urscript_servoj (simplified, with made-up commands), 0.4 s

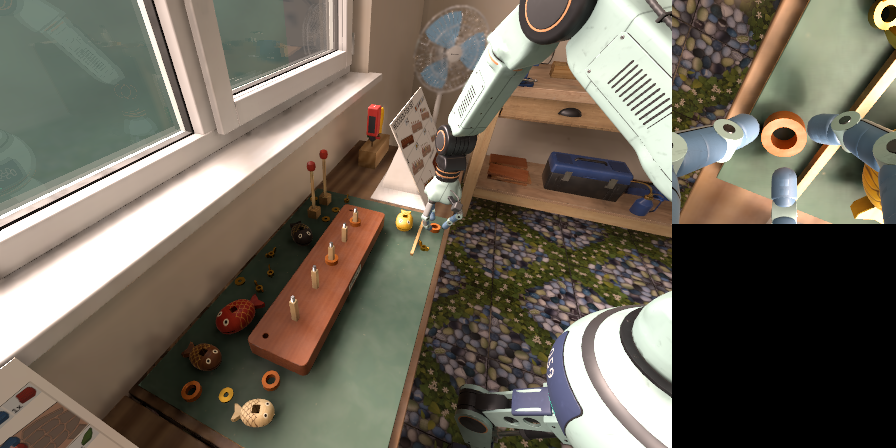R joints 48 47 99 13 30 -57, 309 -388 37, -1 1 -100, 100 -3 -1, 37, tips 0 -27 146, 22 13 147, -24 14 147. Torso joints 254. Base. Camera 291 363 592, 32 -71 -63, -92 -40 -1
servoj([0.8355, 0.8142, 1.7284, 0.2245, 0.5163, -1.0007])
rq_move(188)
set_thumb([0.000, -0.027, 0.146])
set_index([0.022, 0.013, 0.147])
set_middle([-0.024, 0.014, 0.147])
set_torso([0.254])
set_base([0.000, 0.000, 0.0000])

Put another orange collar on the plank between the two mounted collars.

servoj([0.8325, 0.8430, 1.7193, 0.2336, 0.4948, -1.0073])
rq_move(211)
set_thumb([0.000, -0.021, 0.146])
set_index([0.016, 0.009, 0.147])
set_middle([-0.018, 0.010, 0.147])
